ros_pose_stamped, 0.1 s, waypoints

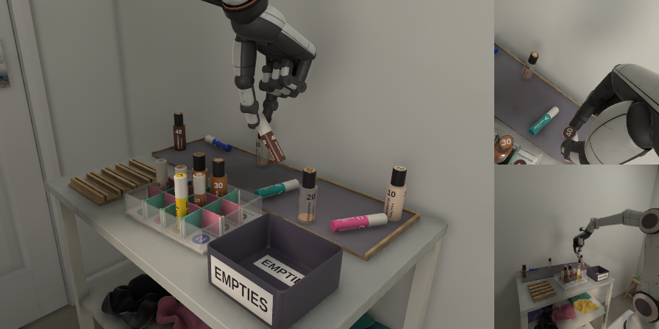R 656 -29 1013, 1 6 -100, 100 1 1, 6, tips 21 48 177, 22 86 178, 9 64 89, -14 61 80, -31 59 72. Base. Camera 115 -455 1200, 71 60 -38, 65 -76 1
pose: {position: {x: 0.6560, y: -0.0294, z: 1.0129}, orientation: {x: -0.702, y: -0.711, z: -0.027, w: 0.017}}
gripper: {position: 0.0060}
thumb: {thumb_x: 0.0214, thumb_y: 0.0476, thumb_z: 0.1765}
index: {index_x: 0.0224, index_y: 0.0859, index_z: 0.1780}
middle: {middle_x: 0.0093, middle_y: 0.0640, middle_z: 0.0890}
ring: {ring_x: -0.0141, ring_y: 0.0611, ring_z: 0.0797}
little: {little_x: -0.0310, little_y: 0.0593, little_z: 0.0724}
base: {forward: 0.0000, left: 0.0000, turn_left: 0.000}

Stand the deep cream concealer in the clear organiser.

pose: {position: {x: 0.6354, y: -0.0247, z: 1.0186}, orientation: {x: -0.699, y: -0.707, z: -0.077, w: 0.078}}
gripper: {position: 0.0000}
thumb: {thumb_x: 0.0223, thumb_y: 0.0594, thumb_z: 0.1734}
index: {index_x: 0.0232, index_y: 0.0753, index_z: 0.1749}
middle: {middle_x: 0.0091, middle_y: 0.0622, middle_z: 0.0905}
ring: {ring_x: -0.0143, ring_y: 0.0615, ring_z: 0.0794}
little: {little_x: -0.0305, little_y: 0.0592, little_z: 0.0725}
base: {forward: -0.0004, left: 0.0004, turn_left: 0.000}
